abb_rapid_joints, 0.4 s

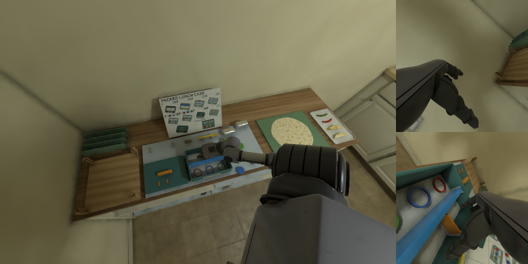R joints -35 31 107 39 -25 -56, 308 -401 96, 34 -29 -89, 68 73 2, 71, tips 15 -12 123, 26 105 125, 5 44 75, -11 40 66, -27 37 59. L joints -32 7 139 153 41 -159, 386 238 296, 52 30 -80, -83 -7 -56, 96, tips 15 12 123, 26 -105 124, 5 -106 125, -16 -106 122, -40 -102 103. Torso joints 795. Base. Camera 191 -60 953, 23 -45 -86, -89 -46 0
T_ROB_R: MoveAbsJ [-35.1,31.1,107.1,39.4,-25.2,-55.9], vmax, fine, tool0;
T_ROB_R: g_MoveTo 71.3;
T_ROB_R: Set_thumb [14.7,-11.8,122.9];
T_ROB_R: Set_index [25.9,105.2,124.5];
T_ROB_R: Set_middle [5.0,43.9,74.7];
T_ROB_R: Set_ring [-11.3,39.9,65.7];
T_ROB_R: Set_little [-27.0,37.2,59.0];
T_ROB_L: MoveAbsJ [-31.5,7.4,138.6,152.6,41.1,-158.6], vmax, fine, tool0;
T_ROB_L: g_MoveTo 96.0;
T_ROB_L: Set_thumb [15.0,12.0,123.1];
T_ROB_L: Set_index [25.9,-105.4,124.4];
T_ROB_L: Set_middle [5.0,-106.2,125.3];
T_ROB_L: Set_ring [-16.1,-106.3,121.7];
T_ROB_L: Set_little [-39.7,-102.0,103.2];
Set_torso [795.2];
Set_base [0.0,0.0,0.0];

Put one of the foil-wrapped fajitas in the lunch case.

T_ROB_R: MoveAbsJ [-38.5,32.2,108.1,22.8,-21.2,-34.2], vmax, fine, tool0;
T_ROB_R: g_MoveTo 49.8;
T_ROB_R: Set_thumb [14.8,5.9,124.3];
T_ROB_R: Set_index [24.6,93.6,125.3];
T_ROB_R: Set_middle [5.0,43.9,74.6];
T_ROB_R: Set_ring [-11.4,39.9,65.8];
T_ROB_R: Set_little [-27.2,37.2,59.1];
Set_base [-0.1,-0.1,0.0];
